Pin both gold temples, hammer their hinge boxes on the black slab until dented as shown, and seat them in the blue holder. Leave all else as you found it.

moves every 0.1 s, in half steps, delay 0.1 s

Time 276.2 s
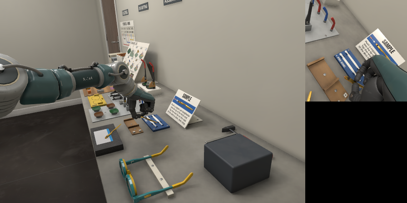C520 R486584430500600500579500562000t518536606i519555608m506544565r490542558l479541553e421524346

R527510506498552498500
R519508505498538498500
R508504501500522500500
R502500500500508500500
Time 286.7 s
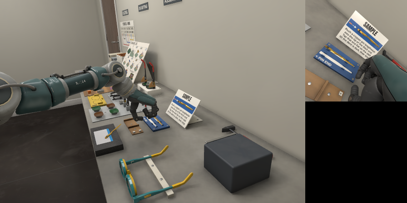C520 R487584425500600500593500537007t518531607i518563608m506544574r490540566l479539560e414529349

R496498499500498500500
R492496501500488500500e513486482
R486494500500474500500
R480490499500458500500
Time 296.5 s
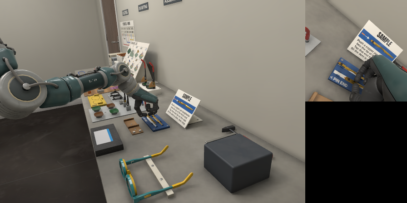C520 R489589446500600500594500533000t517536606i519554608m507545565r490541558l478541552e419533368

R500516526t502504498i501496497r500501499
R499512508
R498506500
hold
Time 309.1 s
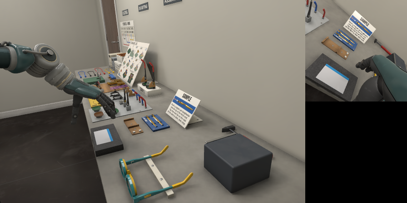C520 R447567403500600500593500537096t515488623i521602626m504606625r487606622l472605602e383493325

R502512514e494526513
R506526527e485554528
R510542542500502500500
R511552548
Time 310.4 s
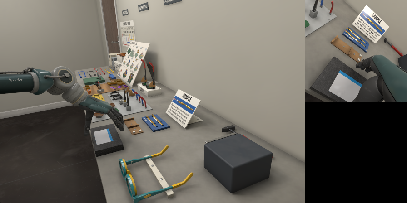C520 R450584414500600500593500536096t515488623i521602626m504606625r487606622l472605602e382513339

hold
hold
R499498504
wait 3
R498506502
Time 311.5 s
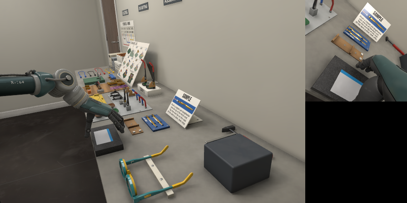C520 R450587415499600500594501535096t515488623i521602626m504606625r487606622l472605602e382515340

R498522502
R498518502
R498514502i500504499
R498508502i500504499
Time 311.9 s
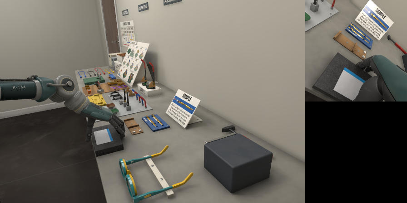C520 R450591415499600500594501535096t515488623i521604625m504606625r487606622l472605602e381516341

Ri500504499
hold
R500500502
Ri500499500
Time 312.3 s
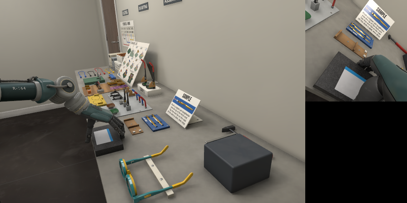C520 R450592415499600500594501535096t515488623i521607624m504606625r487606622l472605602e381517342

R500502502
R500504502
hold
R500504502500500500500
hold
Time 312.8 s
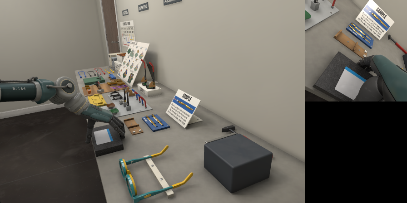C520 R450592415500600500594500535096t515488623i521606624m504606625r487606622l472605602e381517342

hold
Rt500503501i500492502m500497500r500498500l500498501
Rt500508501i500490501m500491500r500492500l500494503
Rt500511501i500491501m500487500r500489500l500492504
Rt500512500i500500501m500487500r500489500
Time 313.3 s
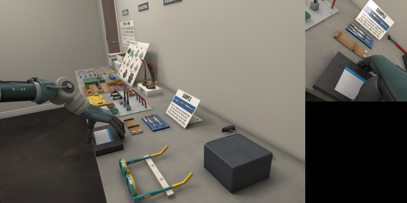C520 R450592415500600500594500535092t515493624i521598625m504602625r487601622l472600604e381517342

R496502499t500516503i500490502m500497501r500496500l500496502
Rt501534502i500478502m500496502r500496500
Rt502550497i499469500m500490501r501493501
Ri499471500
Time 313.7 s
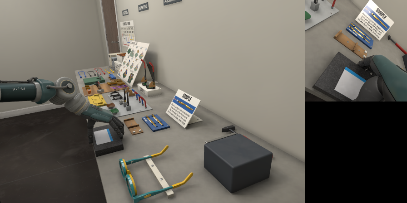C520 R450592415500600500594500535085t516498625i521597626m504598625r487598621l472596607e381517342

Rt502549495i499470499m500488500r501492501l501498501
hold
Rr500492501l500499500
Rl500497501
R500500502
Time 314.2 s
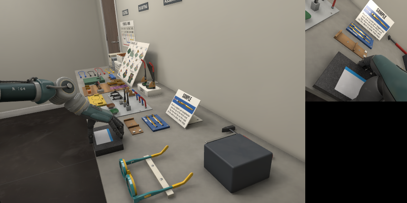C520 R450592415500600500593500536085t516498625i521597625m504598625r487598622l472594607e381517342

R500496502m500488500l499500500
R498492502
R498486502
R500476502
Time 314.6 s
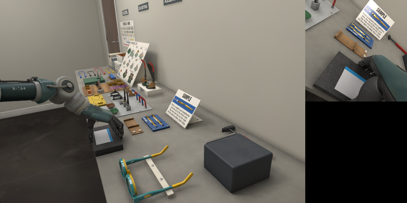C520 R450591415500600499594500535084t517499625i520597625m504598625r487598622l472594608e381517341

R500468502e514484486
R500460502t499548495i500469500l500502499
R498452502
R499432504
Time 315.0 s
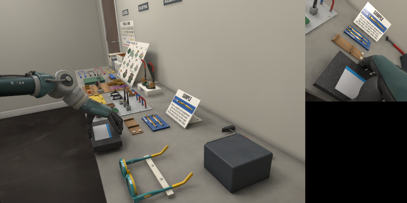C520 R450585415499600500594501535084t517499625i521597625m504598625r487598622l473592608e382514339

R499424504
R500432502
R498450502
R498470502
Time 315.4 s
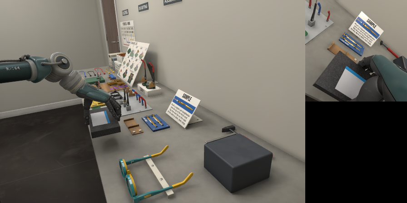C520 R450572415500600500594500535084t516499625i521597625m504598625r487598622l473592608e384510336

Rt499548495i500468500r501492501l499504499
hold
hold
Rt499547495l500499500
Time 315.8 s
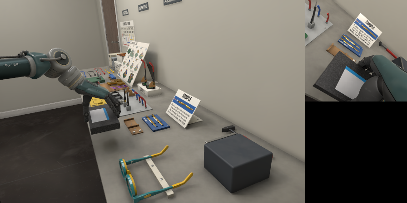C520 R450571415499600500594501535084t516499625i521597625m504598625r488598622l472596607e384510335

R502494500l501500500
R519486497500508500500l500499501
R537480494500516500500e523512508
R560472491498526500500e534524515
R573468485498532500500i499469500l500499500e541530525
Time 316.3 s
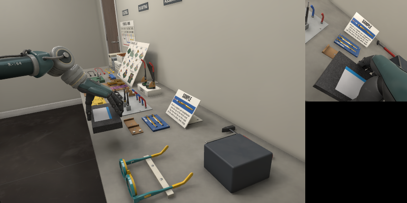C520 R455569414499600500596501528084t515499625i521597625m504598625r488598622l472593608e388512337

R579464486498536498500e544534529
R575468485498536498500i499468500l500502499e545534533
R565474488498536500500e543534537
R556482489500536500500e538534540
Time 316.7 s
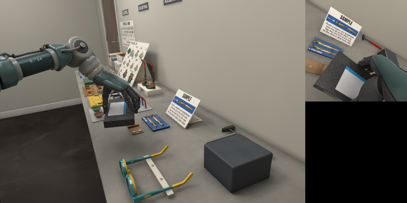C520 R472564410499600500600501502084t515499625i521597625m504598625r488598622l473591608e396520345

R552488490500536498500e536532542
R550488490498536498500e538530542
R550488490498536500500e542526545
R550488490498536500500e543522545
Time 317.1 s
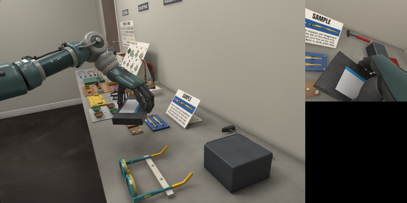C520 R483562408499600501597501476084t515499625i521597625m504598625r488598622l473592608e403526354

R550490490498536500500e545520546
R552492490498536498500t501547495m501487500l498503499e545516546
R552494490498536498500e547514546
R552496490498534500500e549510546
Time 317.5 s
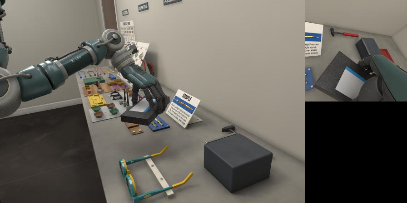C520 R494562406500600500587500451084t515499625i521597625m504598625r488598622l472592608e412530364

R552496490500534500500e549506546
R552496488500536500500m500488500l501501500e551502547
R552496488498536500500e551500547
R552498488498536500500l501499500e553496549
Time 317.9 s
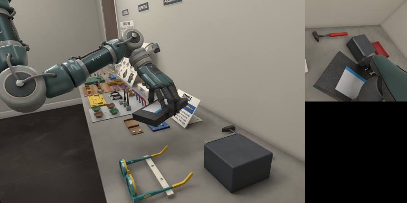C520 R506563403499600501572501430084t515499625i521597625m504598625r488598622l472594608e422531374

R557500487498536498500t502547495l500501500e555490549
R561504485498536498500e559484550
R573512485498536500500e568476555
R580518482500534500500e576466558
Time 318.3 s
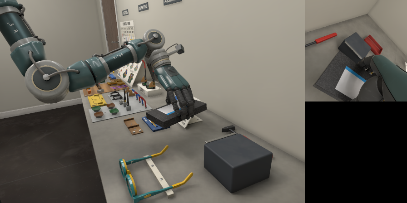C520 R519565400500600500551500414084t516499625i521598625m504598625r488598622l472595607e434529385

R569526485500526500500e565466551
R552530488498518498500e550468540
R530528492
R515520494500502498500
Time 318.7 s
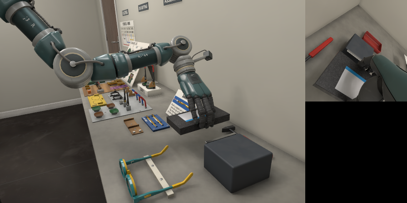C520 R533573398499600500535500406084t517499625i521598625m504598625r488598622l472595607e444523393

R503508496t499546495
hold
hold
hold
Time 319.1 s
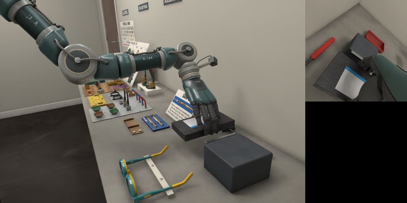C520 R535575397500600500535500406084t516499625i521598625m504598625r488598622l472595607e445523394

hold
hold
R494490499
hold
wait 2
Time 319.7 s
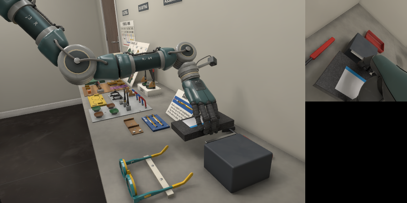C520 R534575397500600500535500406084t516499625i521598625m504598625r488598622l472595607e445523393

R496508499
R496528499
R496548499
R498552500498500500500
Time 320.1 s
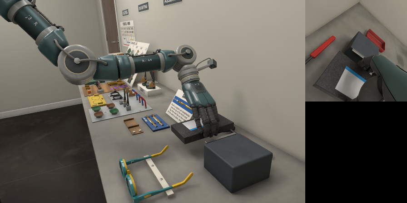C520 R534580397500600500535500406084t516499625i521598625m504598625r488598622l472595607e445523395

R496542499
R494526499
R496514497
R494510499
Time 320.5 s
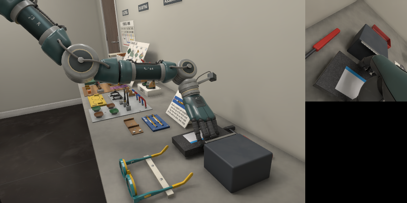C520 R534590397500600499535500406084t516499625i521598625m504598625r488598622l472595607e445523398

R498502500
R496498499
hold
R496494499
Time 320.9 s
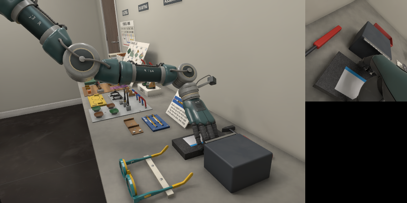C520 R534592397499600499535500406084t516499625i521597625m504598625r488598622l472595607e446522398

hold
hold
R496496499
R496498499
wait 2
R496502499t499524500i500483501m500494500r500496501
Rt501500500i500500501m500499500r500500501
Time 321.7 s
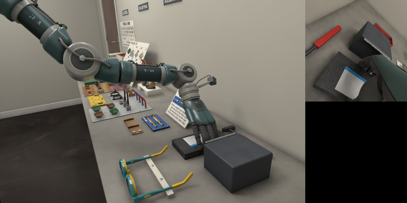C520 R534592397499600499535500406085t515499625i521597625m504598625r488598622l472595607e446522399

R496500499t500499500i500501500m500501500r500501500l500501500
R496498499t500499500i500501500m500502500r500502500l500502499
Rt500500501i500501500m500503500r500502500l500502499
R494496499t500499500i500502500m500503500r500503500
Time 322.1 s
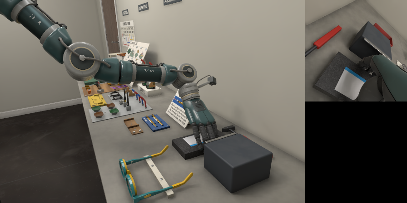C520 R534592397500600499535499406091t515494625i521600625m504601625r487601622l472595607e446522399

Rt500495499i500505500m500506500r500505500l499509495
R496496499t500494498i500506499r500505499l500507496
Ri500504499l500507496
R498494500i500501500l499505497
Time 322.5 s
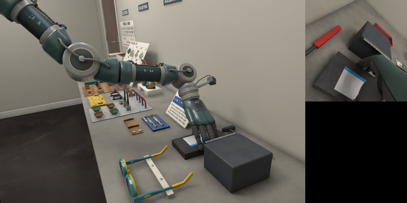C520 R534592397500600499535500406096t515489623i521607624m504606625r487606622l473600605e446522399

R496492499t500499500
R496488499
R496478499
R494464499501500496500
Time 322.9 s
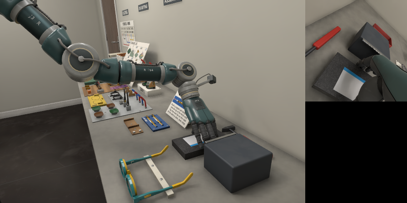C520 R534589397500600499535500406096t515487623i521606624m504606625r487606621l473601604e446522398

R484444499501500482500
R469430501499500467500
R460420500497500455500
R453418501498500449500
